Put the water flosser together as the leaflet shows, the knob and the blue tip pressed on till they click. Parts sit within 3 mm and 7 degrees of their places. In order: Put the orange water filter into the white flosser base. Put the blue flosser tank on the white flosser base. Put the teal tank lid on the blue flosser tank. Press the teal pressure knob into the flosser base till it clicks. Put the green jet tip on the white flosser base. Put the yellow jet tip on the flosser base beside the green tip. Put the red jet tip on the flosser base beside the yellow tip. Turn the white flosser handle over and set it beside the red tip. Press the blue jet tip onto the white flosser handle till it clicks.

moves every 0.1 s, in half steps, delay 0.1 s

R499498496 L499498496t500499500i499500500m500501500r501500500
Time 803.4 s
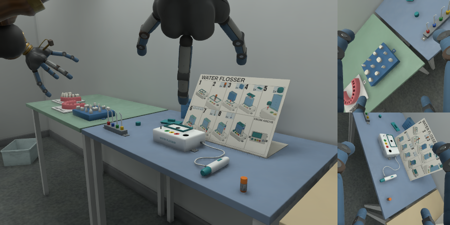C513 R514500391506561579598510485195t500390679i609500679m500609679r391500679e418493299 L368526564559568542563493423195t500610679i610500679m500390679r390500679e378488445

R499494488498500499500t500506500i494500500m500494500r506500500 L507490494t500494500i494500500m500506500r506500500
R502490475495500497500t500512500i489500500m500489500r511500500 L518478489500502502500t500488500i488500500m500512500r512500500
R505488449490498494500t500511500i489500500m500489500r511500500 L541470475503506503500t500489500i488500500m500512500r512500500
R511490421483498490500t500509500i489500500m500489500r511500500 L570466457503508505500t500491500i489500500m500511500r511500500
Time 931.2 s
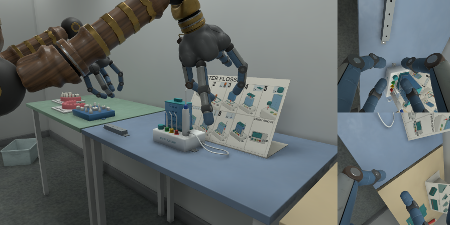C513 R536525413544587522584469455050t500465679i646500657m500535679r354500658e422513361 L439538515540588527482478596049t500535679i535500679m500466678r466500678e336512433

L498500499
hold
hold
hold
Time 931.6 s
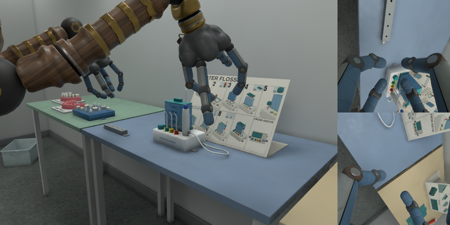C513 R537525413544587522584469455050t500465679i646500657m500535679r354500658e422513361 L439538515540588527482478596049t500535679i535500679m500466678r466500678e336512433

done
